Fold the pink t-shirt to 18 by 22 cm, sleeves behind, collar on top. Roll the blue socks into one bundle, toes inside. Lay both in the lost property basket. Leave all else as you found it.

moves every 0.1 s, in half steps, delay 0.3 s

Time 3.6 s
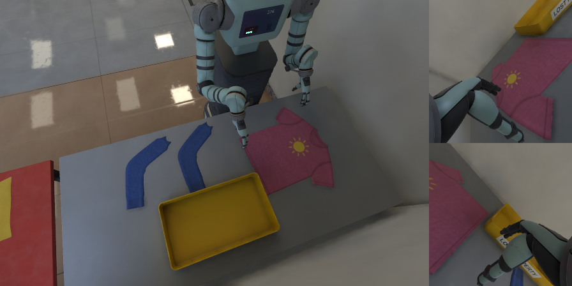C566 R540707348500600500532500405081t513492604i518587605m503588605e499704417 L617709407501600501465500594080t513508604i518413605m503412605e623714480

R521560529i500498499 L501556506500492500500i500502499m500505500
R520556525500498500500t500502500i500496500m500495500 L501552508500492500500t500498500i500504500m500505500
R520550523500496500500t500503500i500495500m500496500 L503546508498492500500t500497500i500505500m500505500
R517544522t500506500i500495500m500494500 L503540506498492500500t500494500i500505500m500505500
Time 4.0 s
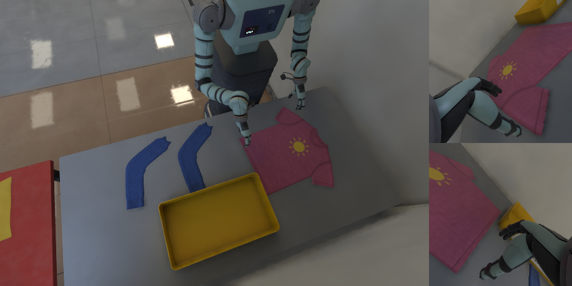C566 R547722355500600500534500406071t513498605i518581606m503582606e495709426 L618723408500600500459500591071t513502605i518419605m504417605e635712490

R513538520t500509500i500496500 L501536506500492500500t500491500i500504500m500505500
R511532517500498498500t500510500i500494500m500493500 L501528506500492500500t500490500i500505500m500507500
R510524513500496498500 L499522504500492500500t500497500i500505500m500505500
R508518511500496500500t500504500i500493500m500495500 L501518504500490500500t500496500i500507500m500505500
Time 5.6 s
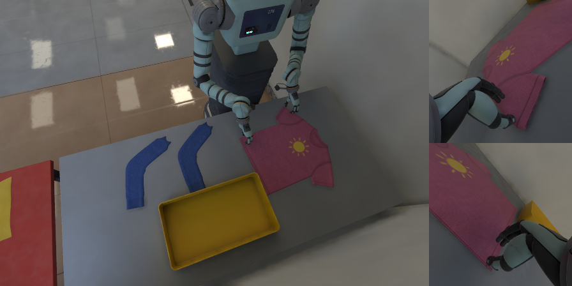C566 R553740363500600500539500408035t513516604i518563605m504563605e492712434 L619740410500600500445500584037t513486605i518436605m504436605e635713497

L498496502
R498494502 L498494502
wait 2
R500498502
hold
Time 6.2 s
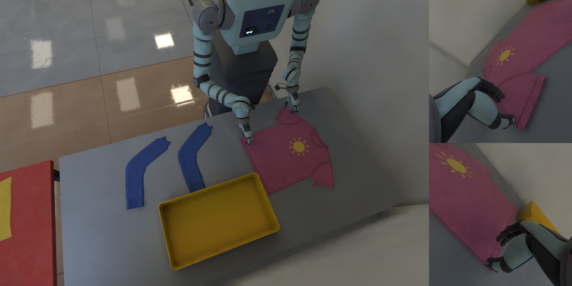C566 R553739363500600500539500408036t513515604i518564605m504564605e492712435 L619740410500600500445500584037t513485605i518436605m504436605e635713497

R500504502 L500504502
R500518502 L500518502
R500524500 L500524500
R498522500 L500522500
R498516500 L500516500
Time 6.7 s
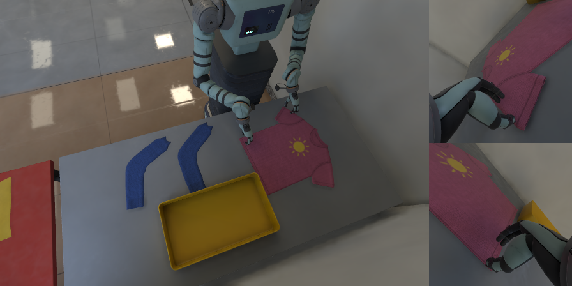C566 R553742363500600500539500408036t513515604i518564605m504564605e492712435 L619742410500600500445500584037t513485605i518436605m504436605e635713498

R500510500 L498510500
R500504502 L498504500
hold
hold
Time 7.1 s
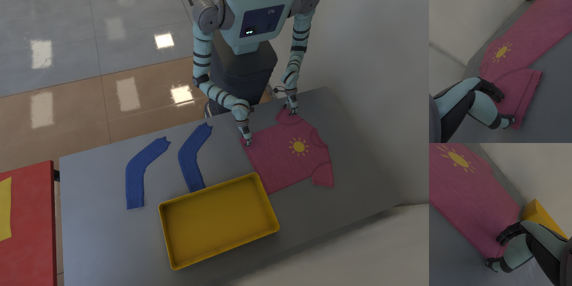C566 R553746362500600500539500408036t513515604i518563605m504563605e492712435 L619746410500600500445500584037t513485605i518436605m504436605e636712498

Ri500500501m500500501 Lm500500501
L500502502
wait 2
Rt500502500i500498500m500499500 Lt500497500i500501500m500501500
Rt500507499i500495499m500498499 Lt501491499i500505500m500503500
Rt500502500i500497500m500499500 Lt501485497i500509499m500505499
Rt500505499i500495499m500498499 Lt501484496i500511498m500506498
Rt500500501i500499500m500500501 Lt501484495i500512497m500507498
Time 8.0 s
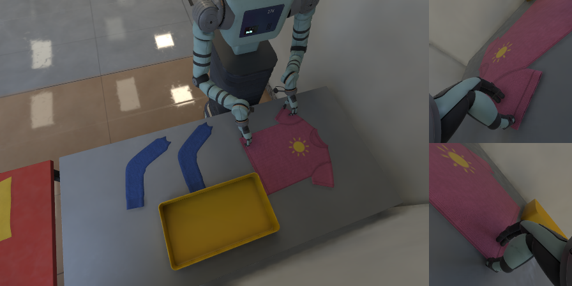C566 R553746362500600499539499408035t513515604i517563606m504563605e492712435 L619746410500600499445501584036t513485604i518436605m504436605e636712498

R498502502t500509499i500494499m500498500 Lt501492499i500507499m500505500
Rt501515496i500490497m500495499 Lt500500501i500502500m500502501
Rt501517495i500488497m500494498 Lt499505502i500498501
Rt501513496i500490498m500494499 Lt499505502
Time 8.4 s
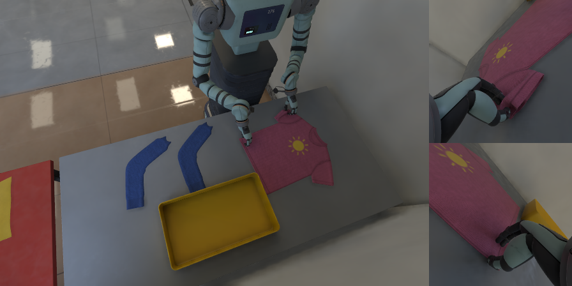C566 R553746362500600499539499408029t513519604i517560605m504561605e492712435 L619746410500600500445501584009t514467600i518447603m504444603e636712498

Rt500505499i500495500 Lt499507502i500496501m500498501
Rt500506499i500494499m500497500 Lt499508503i500496502m500499502
Rt500504499m500497500 Lt499509502i500496502
Rt501506498i500494498m500496500 Lt500504501i500496501m500498501
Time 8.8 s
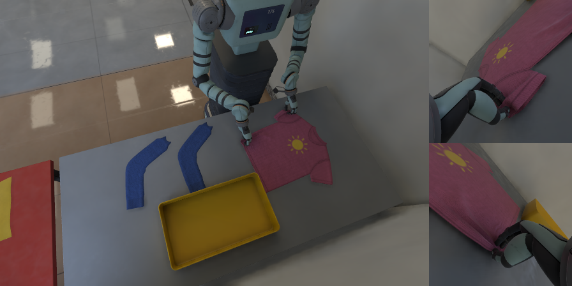C566 R553746362500600500539500408005t514535600i518550603m504555603e492712435 L619746410500600500445501584011t513470602i517448604m504445604e636712498

Rt500504499i500495499 Lt501493499i500503500m500501500
Rt500502500i500496499m500499500 Lt502485496i500508498m500503499
Rt500499501i500498500m500500501 Lt502483495i500510498m500505499
Rt500501500i499497499m500499500 Lt502481492i500512495m500507497
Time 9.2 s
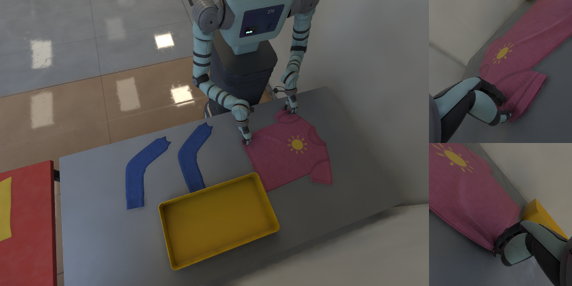C566 R553746363500600500539500408001t514536601i518548603m504552603e492712435 L619746410500600500445501584018t512476604i517445605m504445605e636712498

Rt500501500 Lt501487495i500509497m500505499
Rt501507497i499494498m500497499 Lt502482492i499512495m500506498
Rt501512495i500490497m500496499 Lt502482491i499513495
Rt502519491i500486494m500493498 Lt502479489i499516493m500507497
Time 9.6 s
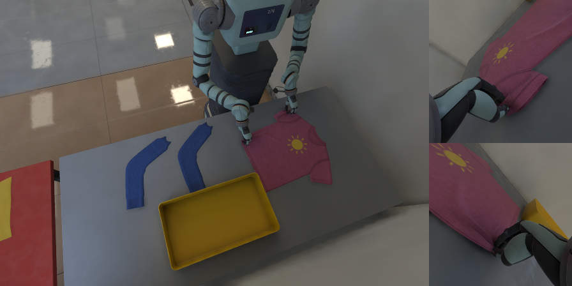C566 R553746362500600500539500408002t514535602i518548604m504551604e492712435 L619746410500600500445501584001t514464601i518451604m504449603e636712498

Rt503521490i499484493m500493498 Lt502478488i499517493m500507497
Rt503521489i498483492m500493497
Rt503520489 Lm501508497
Rt503520489m500493497 Lt503478488i501518492
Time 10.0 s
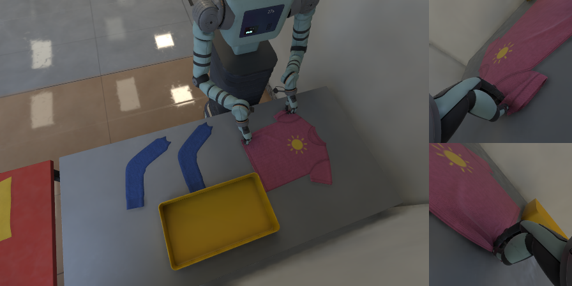C566 R553746362500600500539500408000t514537601i519547604m504548603e492712435 L619746410500600500445501584000t514463602i518450604m503450603e636712498

Ri496484492
Rm501493497 Lm500507497
Rt505520489i497483492 Lt504477487i503518492
Rm501492497
hold
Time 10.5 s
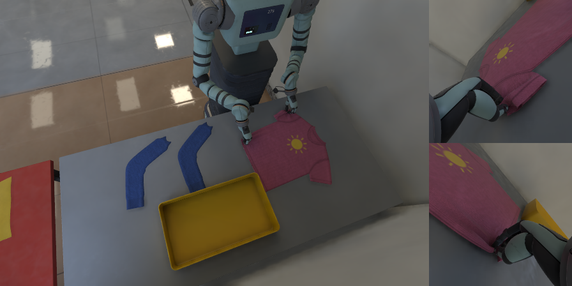C566 R553746362500600500539500408000t512539601i520544604m503547603e492712435 L619746410500600500445501584000t513463602i514450604m504452603e636712498

Rt504518489
Rm501491496 Li502519492
hold
R498498500t505517490 L500496500
R498492500 L500486500t502477487m500507497
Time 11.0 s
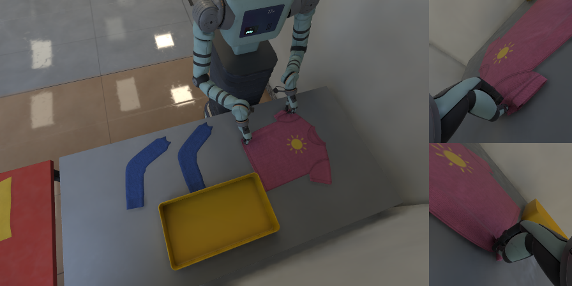C566 R553746363500600500539500408000t511543600i518538602m503547604e492712435 L619746410500600500445501584000t514463602i516450604m503452604e636712498

R500486502 L500474500
R500480502t505517490 L500468500e497500492
R499478504i498489494 L500466500t503477487m501507497e498500490
R499476504 L500464498500504500500
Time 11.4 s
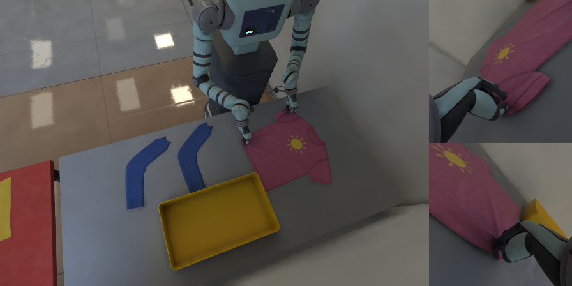C566 R553745362500600500539500408000t511543600i518539602m504548605e492712435 L619744410500600500445500584000t514462602i523453604m503453603e636712498

R501474504500502500500m500490495 L500460498500506500500
R501474504t505517490 L501458496500506500500
R499472506500502500500 L503456493500504500500
R497470509500502500500i498489494e497498492 L505454493500504500500
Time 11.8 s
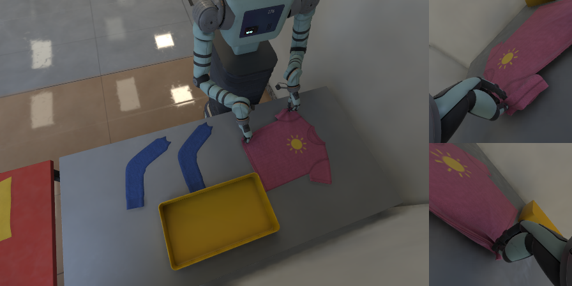C566 R553740363500600500538500408000t511544600i518538602m503548605e493712435 L619736409500600500447500585000t514462602i523453604m503454603e635713496

R497468509500502500500e485494484 L505452491500506500500
R497468509500502500500e489494483 L504448489500506500500
R500466510500502500500m502489495e501496492 L504444487500506498500
R498464510500502500500 L506442487500504498500
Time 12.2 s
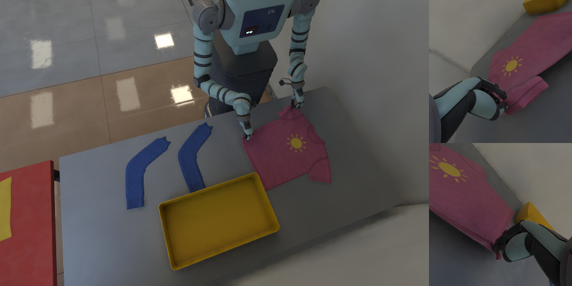C566 R553734364500600500537500407000t511544599i518538602m502548605e492712434 L620726407500600500451500587000t514462602i523453604m504454603e633713491

R498462512500502500500 L506440487500504500500e493494455
R498460512500502500500t505517490i498489494e510500496 L506438487500506500500e510488448
R498468510e503498491 L506450489e514488457
R499484504e499498494 L503476495
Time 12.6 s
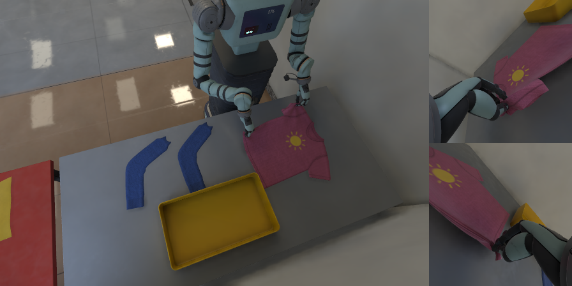C566 R553727366500600500535500407000t511544599i518537602m503547605e493712433 L622714404500600500454500589000t514462602i523453604m504454603e630713483

Re501498496
L498496502
hold
hold
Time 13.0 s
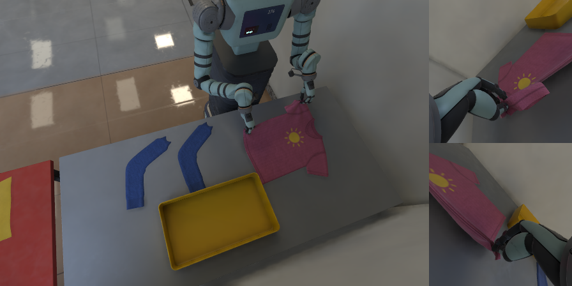C566 R552723367500600500535500406000t511544600i518537602m503548605e493711432 L623708402500600500455500590000t514462602i523453604m504454603e631711477

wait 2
Le514496500
Le556482495
L498496502500502500500e597462489
Le615442482
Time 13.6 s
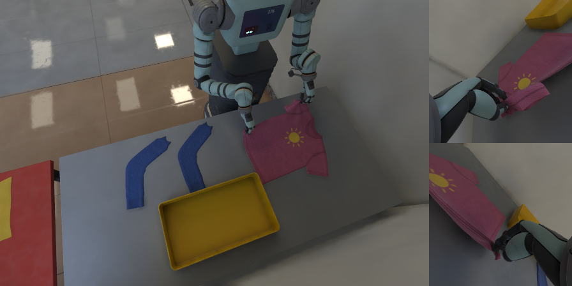C566 R552723367500600500535500406000t511544600i518537602m503548605e493711432 L622708402500600500455500589000t514462602i523453604m504454603e632711477

R500496502 Le614426478
L498498502e607412473
Le596400469
Le584392465
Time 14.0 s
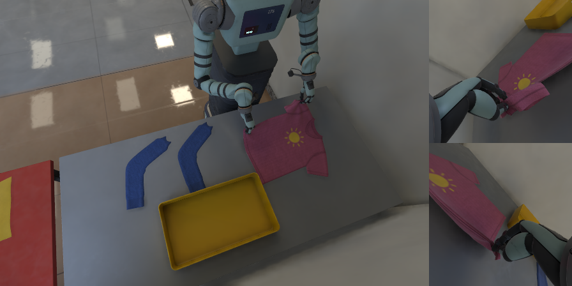C566 R552723367500600500535500406000t511544600i518537602m503548605e493711432 L622708402501600500456501590000t514462602i523453604m504454603e654699473

Le569388463
Le553388462
Le539390462
Le524392462
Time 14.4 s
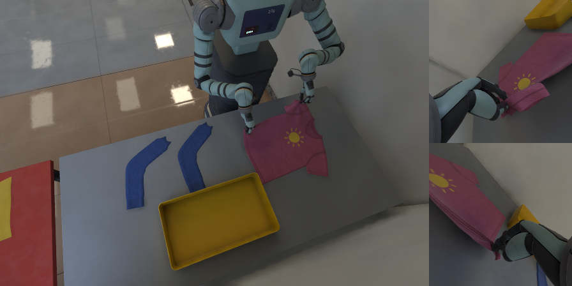C566 R552723367500600500535500406000t511544600i518537602m503548605e493711432 L622708402501600499456501590000t514462602i523453604m504454603e672677466

L498496502e512396462
Le504398463
R498498502 Le494404462
R498494502 L498494502e486406464
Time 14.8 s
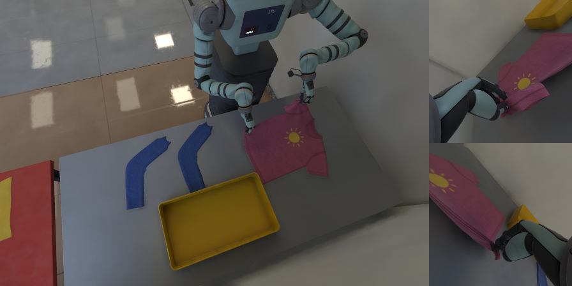C566 R553723367500600500535500406000t511544600i518537602m503548605e493711432 L622708402501600499456501590000t514462602i523453604m504454603e678654457

R497478507502500500500e500496488 L500478502502500502500e491426481
R497458509502502502500e502490475 L500458502504502501500
R496450511504502501500e515492477 L499450504506504501500
R496450513504500501500e519492479 L499448504504504501500
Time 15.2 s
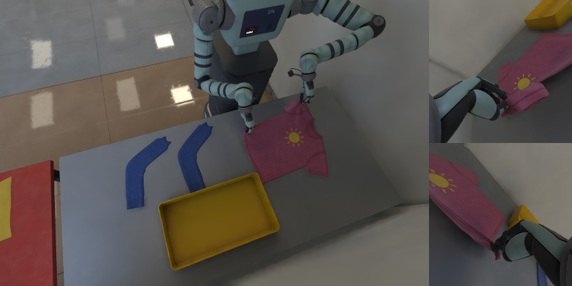C566 R552722367500600500535500406000t511544600i518537602m503548605e493711431 L622707402500600499456501590000t514462602i523453604m504454603e676635451

R496450513504500501500e514490476 L499450504504502501500
R496450511504502501500e514488472 L499450506504502501500
R494452513504502501500e518488473 L497450507504502501500
R494450513504502501500e523488476 L497452507504502501500
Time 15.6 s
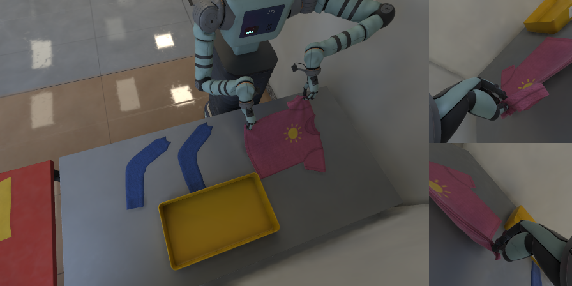C566 R552713369499600503534503406000t511544600i518537602m503548605e496710428 L623698403499600502458498591000t514462602i523453604m504454603e677628453

R496450513505502503500e531488479 L497452507504504501500
R496452515e529486477 L497452509
R498452514502500502500e463458429 L497452509504502501500
R496452515504500501500e408420391 L497452509504502501500
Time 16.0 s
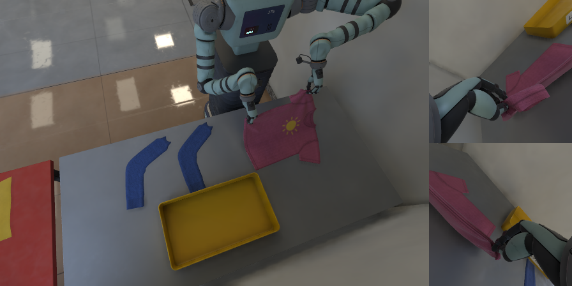C566 R551701372498600506533506406000t511544600i518537602m503548605e501707421 L622687404498600506459494591000t514462602i523453604m504454603e677619457

R488454514e407400395 L495454507504504501500
R488454514506502501500e428398414 L495454509504504501500
R491456518506502501500e447400429 L496454511504502501500
R493454519506500501500e459404446 L498454510502502502500
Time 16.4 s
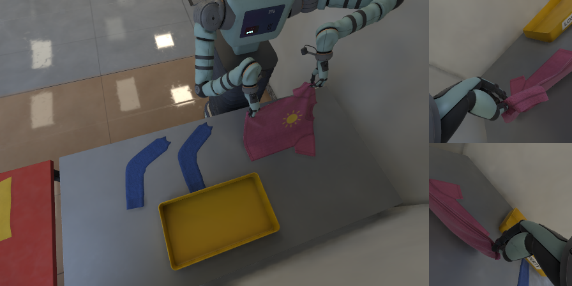C566 R551691375497600508533508406000t511544600i518537602m503548605e488692403 L622677406497600508461491592000t514462602i523453604m504454603e677613461

R495454519506500501500e469408456 L498454510502502502500
R495454517506502501500e474412465 L498454510504502501500
R493456519506502501500e480416473 L496456513504502501500
R491454520e481418479 L494454513504502501500
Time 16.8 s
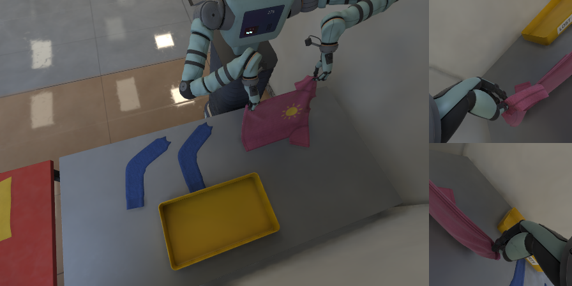C566 R549682379496599511532512406000t511544600i518537602m503548605e478671390 L621667407496599511463488592000t514462602i523453604m504454603e677607464

R491452524504500501500e481418483 L494452515504502501500
R492450526506500501500 L493450519504502501500
R492450528 L493448523504502501500
R490450528504500501500 L493448523504502501500
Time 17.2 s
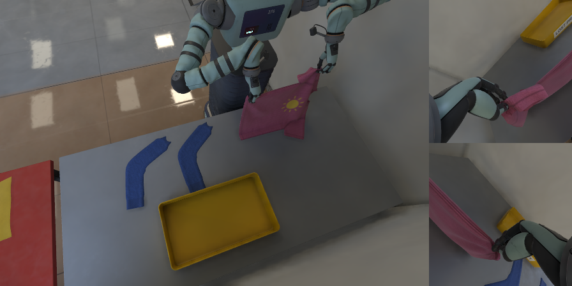C566 R547673382495599514531515406000t511544600i518537602m503548605e474652385 L620658410495599514465485592000t514462602i523453604m504454603e676603468

R490448530504500501500 L492448526504502501500
R490448530504500501500e486430504 L492448526504502501500
R488452530504500501500 L490450526504500501500
R490452530504500501500 L490452526504500501500
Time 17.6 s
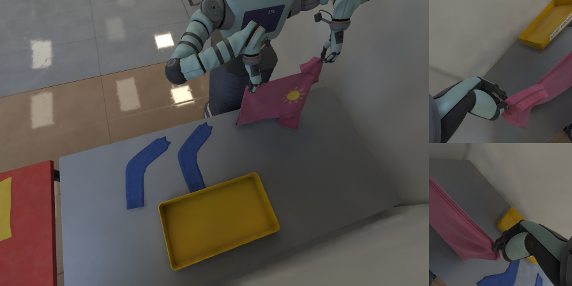C566 R546664388494598517531518406000t511544600i518537602m503548605e473640384 L619648414494598517466482592000t514462602i523453604m504454603e675599471

R490456528506500501500 L491454524504502501500
R490458526 L493456523504502501500
R491462524504500501500e492456513 L493462523504502501500
R493466521505500503500e496458513 L493464519504502501500
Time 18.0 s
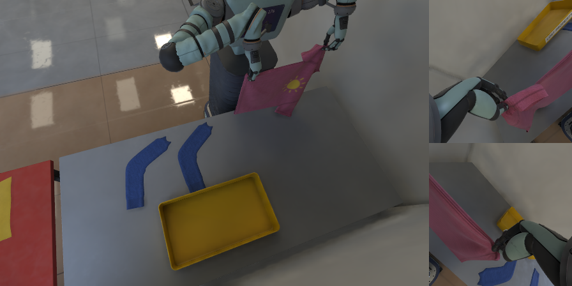C566 R543652395493598520530521407000t511544600i518537602m503548605e470623386 L617636420493598520467479592000t514462602i523453604m504454603e674593476

R495470519504500501500e500470510 L493470517504502501500
R495476517504500501500e497478509 L494476515504502501500
R496482511504500501500 L498482510504502501500
R497488507504500501500 L497486509504500501500
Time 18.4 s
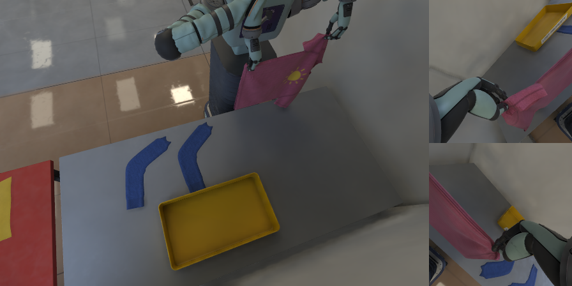C566 R542645399492597523530524408000t511545600i518537602m503548605e469616389 L616629424492597523468476592000t514462602i523453604m504454603e673591479

R499492504
hold
hold
hold
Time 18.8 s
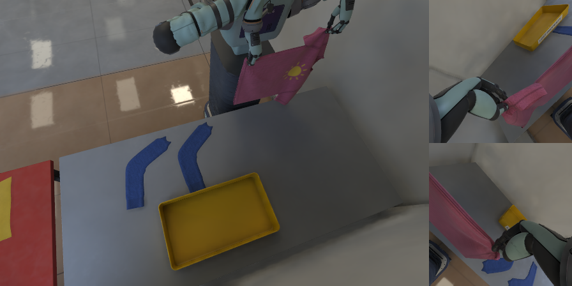C566 R541642401491596526530528409000t511545600i518537602m503548605e469612390 L615625426491596526470473591000t514462602i523453604m504454603e672589480

hold
hold
hold
hold
